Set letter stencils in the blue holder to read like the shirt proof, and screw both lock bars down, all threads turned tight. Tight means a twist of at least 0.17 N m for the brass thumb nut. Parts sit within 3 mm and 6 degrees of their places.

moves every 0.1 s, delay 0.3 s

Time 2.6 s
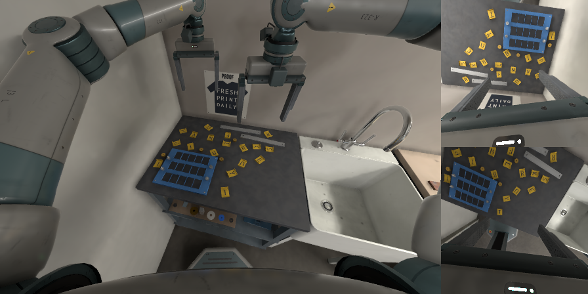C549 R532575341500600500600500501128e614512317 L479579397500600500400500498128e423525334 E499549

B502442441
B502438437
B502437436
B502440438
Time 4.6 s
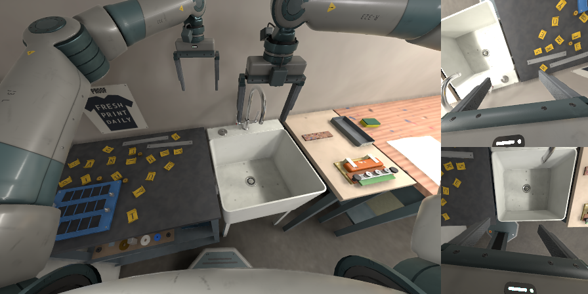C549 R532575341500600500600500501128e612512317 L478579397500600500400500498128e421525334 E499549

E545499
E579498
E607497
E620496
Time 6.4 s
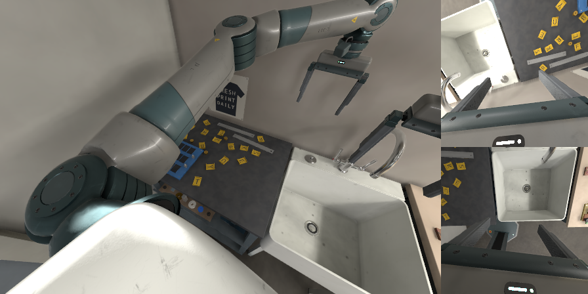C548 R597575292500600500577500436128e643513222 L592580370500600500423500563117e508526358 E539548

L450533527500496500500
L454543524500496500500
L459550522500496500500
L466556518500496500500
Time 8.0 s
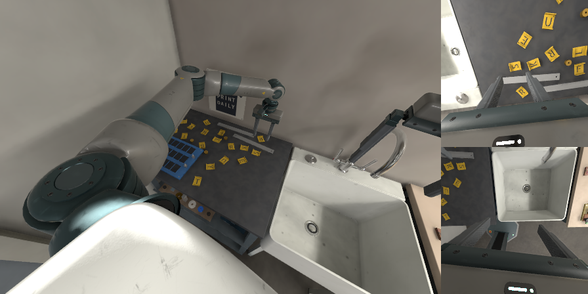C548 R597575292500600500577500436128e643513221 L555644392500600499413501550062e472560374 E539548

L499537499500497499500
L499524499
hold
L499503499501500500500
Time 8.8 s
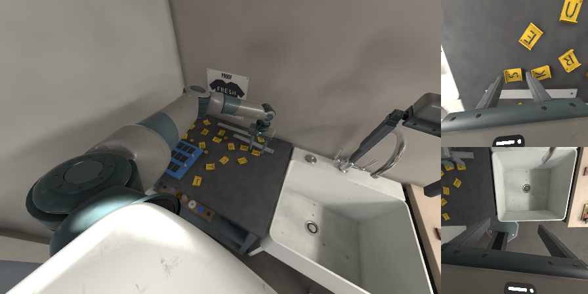C548 R597575292500600500577500436128e643513221 L554670392501600500410501544062e475574371 E539548

L500498499
L500497498
hold
hold
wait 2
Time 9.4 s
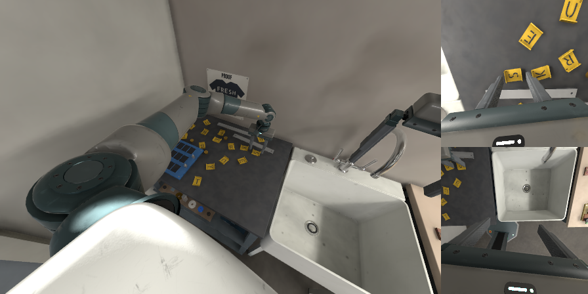C548 R597575292500600500577500436128e643513221 L554670392500600500410500544062e475574371 E539548

L500506499
L501513498
L502515498
L501512498
hold
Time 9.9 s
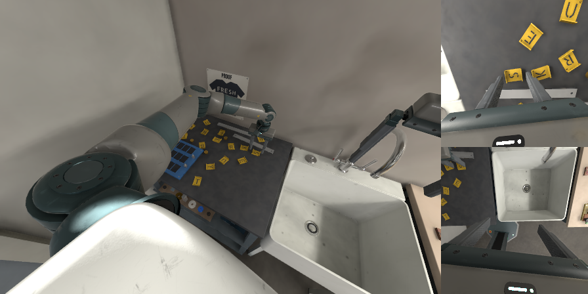C548 R597575292500600500577500436128e643513221 L554670392500600500410500544062e475574371 E539548

hold
hold
L499499499500500500484
hold
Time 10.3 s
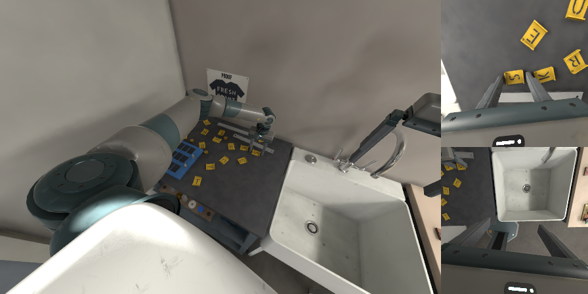C548 R597575292500600500577500436128e643513221 L555675392500600500410500544062e477577370 E539548

hold
hold
hold
L500499499500500500496
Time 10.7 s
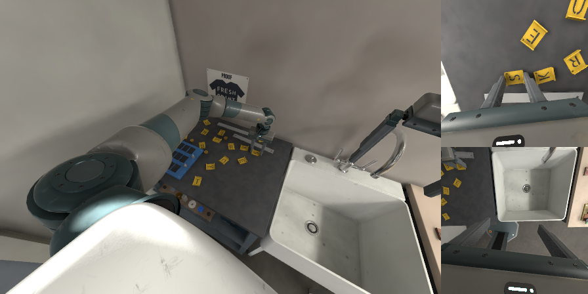C548 R597575292500600500577500436128e643513221 L555675392500600500410500544048e477577370 E539548

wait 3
L499484499
L498470499500499500500
L493461500500496500500
L485464499500492500500
L468473501500487500500
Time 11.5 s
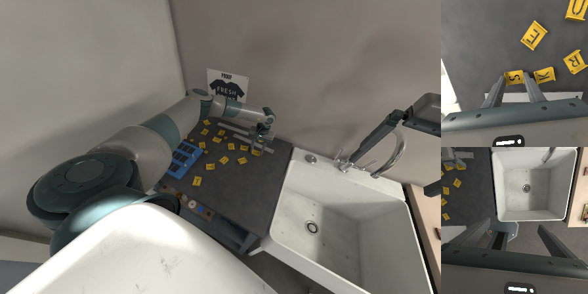C548 R597575292500600500577500436128e643513221 L555673392500600500410500544048e477577370 E539548

L452482502500484500500e454487507
L437490504499479500500e444488506
L430495504499476500500e439491503
L427499503499473500500
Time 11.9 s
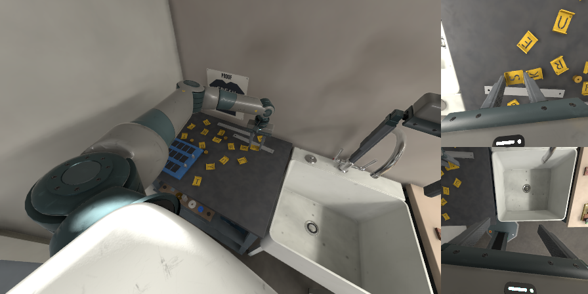C548 R597575292500600500577500436128e643513221 L549662392500600501406500535048e470570373 E539548

L426500503499473500500
L426500503499473500500
L426499504500473500500
L426499504500472501500
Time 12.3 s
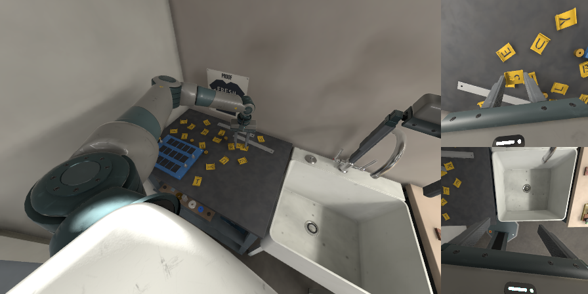C548 R597575292500600500577500436128e644513221 L526661394501600500400501508048e450567375 E539548

L426499504500472501500
L426499503499472500500
L426499503500473500500
L427499504500473500500
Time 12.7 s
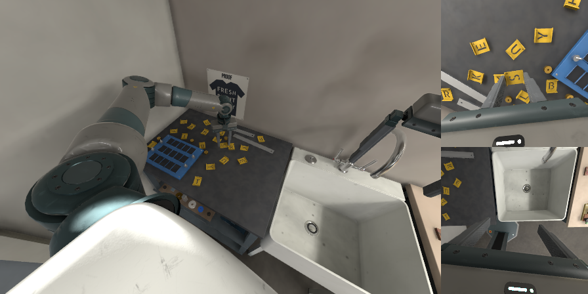C548 R597575292500600500577500436128e644513221 L502661396501600500403501476048e427565371 E539548

L427499504500473501500
L427499504499473501500
L429500503500473501500
L435503503500474500500
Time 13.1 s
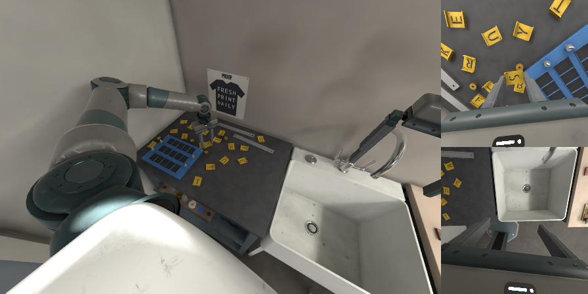C548 R597575293500600500577500436128e644513221 L477661398501600500415501447048e407563364 E539548

L443508502500476500500
L459515502500479500500
L475520500500483501500
L489516500
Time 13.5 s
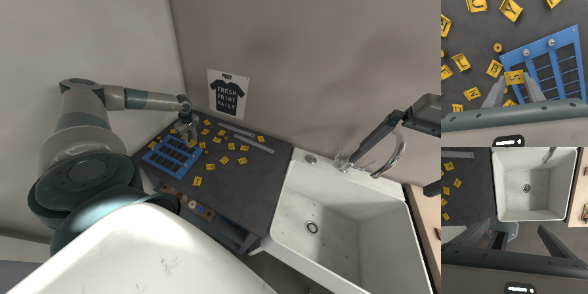C548 R597575293500600500577500436128e644513222 L454662399501600500435500424048e392560355 E539548

L496509499501495500500
hold
hold
L500498498500500500500
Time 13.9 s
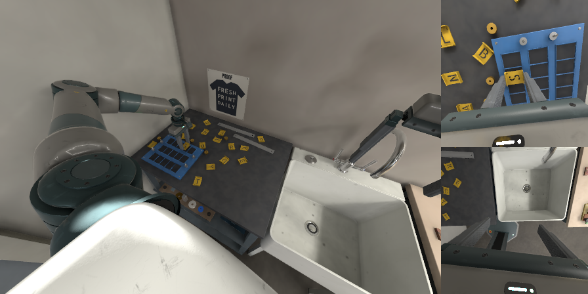C548 R597575293500600500577500436128e644513221 L446668400500600500450500413048e388560352 E539548

hold
hold
hold
hold
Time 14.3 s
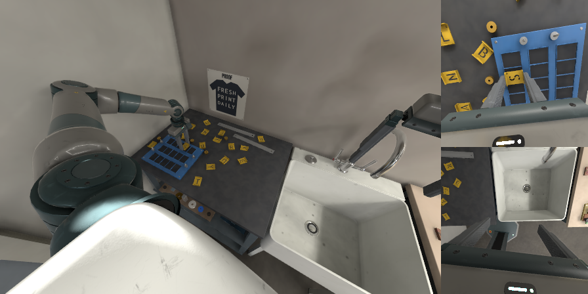C548 R597575293500600500577500436128e644513222 L445668400500600500451500413048e387560351 E539548

hold
L501498499
hold
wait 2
L502501498
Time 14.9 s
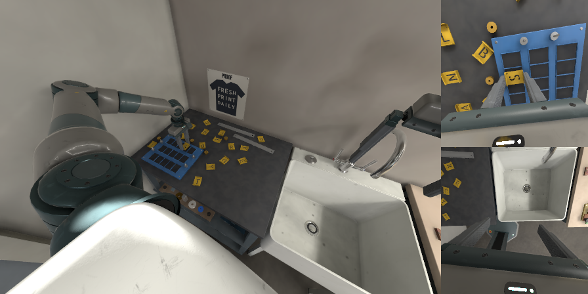C548 R597575293500600500577500436128e644513222 L445668400500600500451500413048e388560351 E539548

L503504497e505500504
L503506497e506500505
L502506498
L500506498
L500505498500500500510
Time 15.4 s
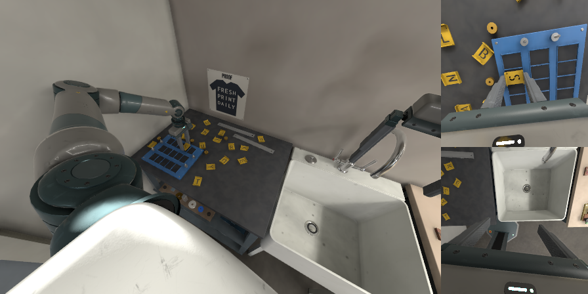C548 R597575293500600500577500436128e644513222 L446669400500600500451500413048e388561352 E539548

L500504498
hold
hold
hold
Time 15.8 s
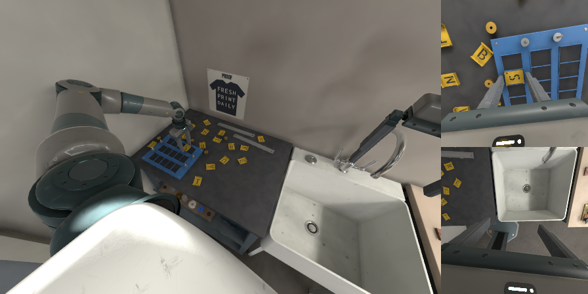C548 R597575293500600500577500436128e644513221 L446671400500600500451500413058e389560353 E539548

hold
L500484499
L501472500
L506472509
L513483518500499500503
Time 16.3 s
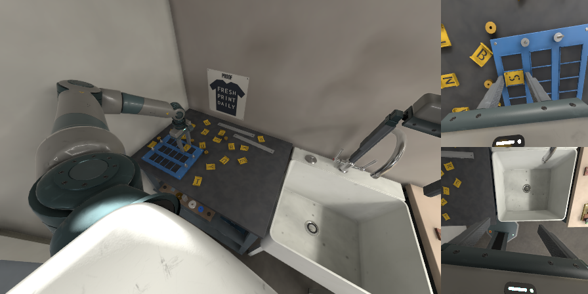C548 R597575293500600500577500436128e644513221 L446672400500600500451500413058e389561353 E539548

L521493531
L528498541
L532498549
L535498553
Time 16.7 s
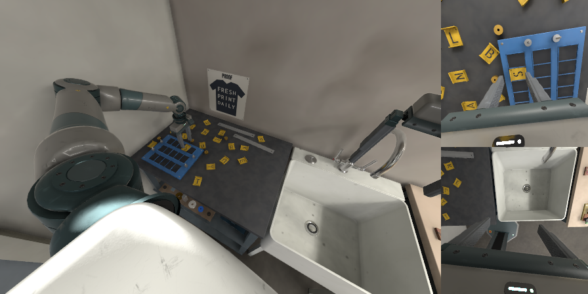C548 R597575293500600500577500436128e644513222 L449664404500600500451500413058e389559353 E539548

L536498555501499500500e559511530
L536498554
L532501549
L528505543
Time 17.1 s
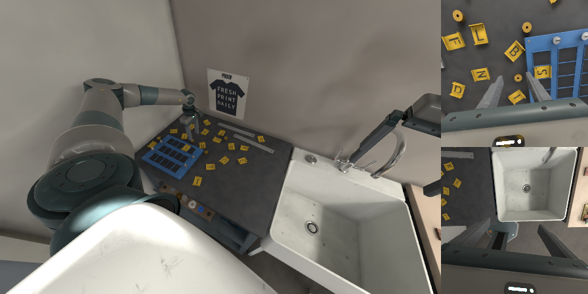C548 R597575293500600500577500436128e644513221 L459664420500600499452499412061e403563361 E539548

L520512530
L512517518
L505514508
hold
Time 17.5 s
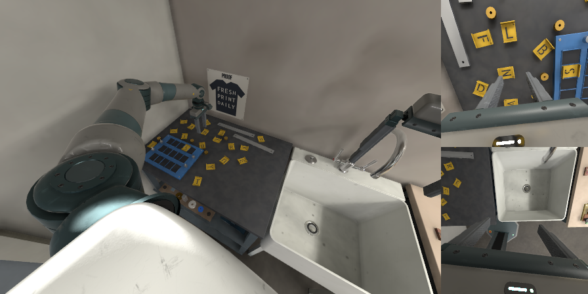C548 R597575292500600500577500436128e644513221 L470665436501600499453499412061e422567369 E539548

L500502499501499500500
hold
hold
hold
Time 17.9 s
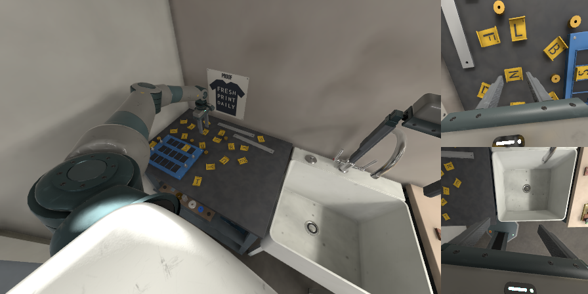C548 R597575292500600500577500436128e644513221 L472670440501600499453500412061e431571371 E539548

L502501499
L503504499
L504507498
L502508498
L501508498
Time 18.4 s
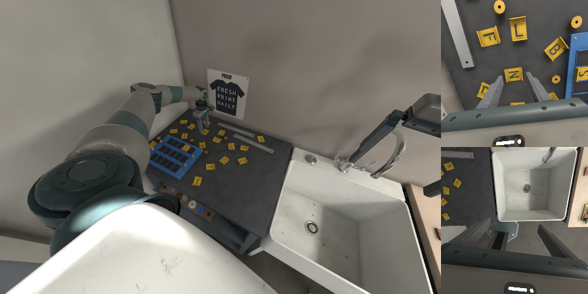C548 R597575292500600500577500436128e644513221 L472670440500600500453500412061e431571371 E539548

L500507498
L500504498
hold
hold
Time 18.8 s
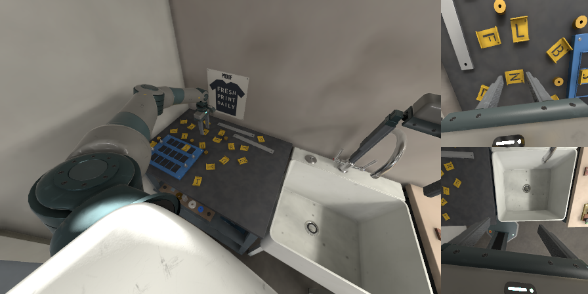C548 R597575292500600500577500436128e644513221 L473673440501600500453500412061e433573371 E539548

L500498498500501500484
hold
hold
hold
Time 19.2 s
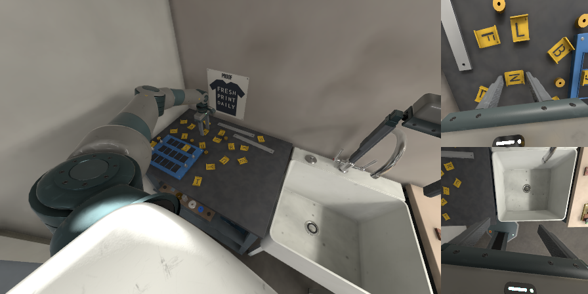C548 R597575292500600500577500436128e644513221 L473675440501600500453500412061e433574371 E539548

hold
L500498499500500500496
hold
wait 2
L500484498
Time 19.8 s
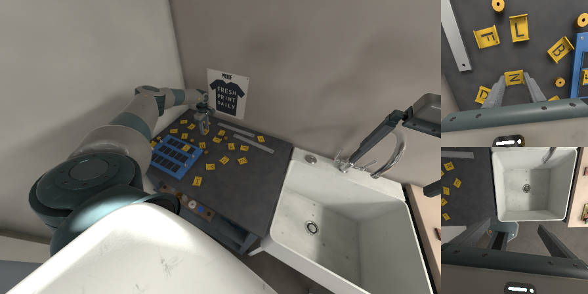C548 R597575292500600500577500436128e644513221 L473675440501600500453500412048e433574371 E539548

L500471497501498500500
L495465491501488500500
L490471483500476500500
L486481476499465500500
L484490473499458500500
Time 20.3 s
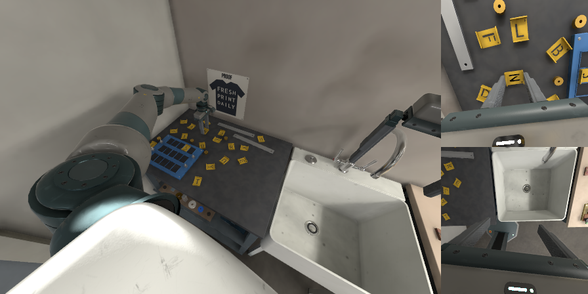C548 R597575292500600500577500436128e644513221 L473671440501600500453500412048e431572371 E539548

L482496471499455500500
L481498469500454500500e469492489
L480499467500454500500e469491488
L479498466500454500500e468491486
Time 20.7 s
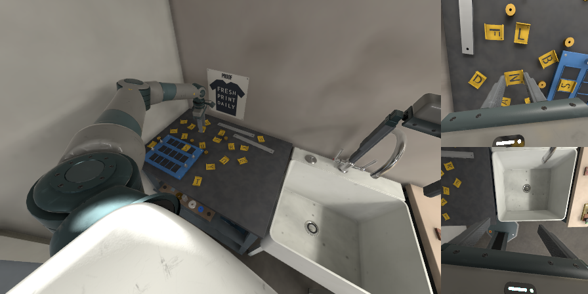C548 R597575292500600500577500436128e644513221 L469664434500600500485500401048e421567369 E539548

L479499465499454499500e470493486
L479499465499454499500
L479499466499454499500
L479499466499454500500
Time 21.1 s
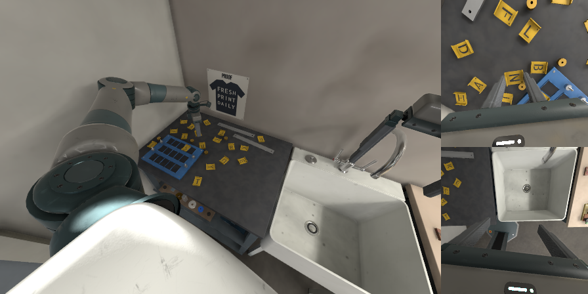C548 R597575292500600500577500436128e644513221 L463664424500600501537501407048e409563365 E539548

L479498466499454500500
L479498466499455500500
L479498466500454500500
L479499466500454500500
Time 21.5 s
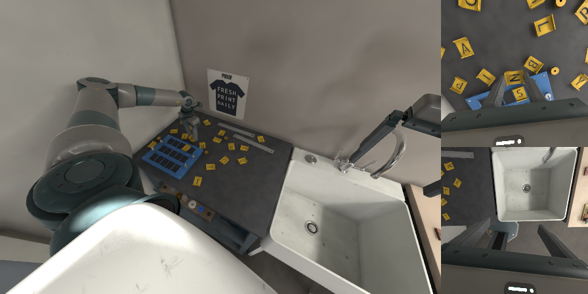C548 R597575292500600500577500436128e644513221 L455664413501600500579500439048e398561359 E539548

L480499466499454500500
L480499467499454500500
L481499468499454500500
L482499470500454500500
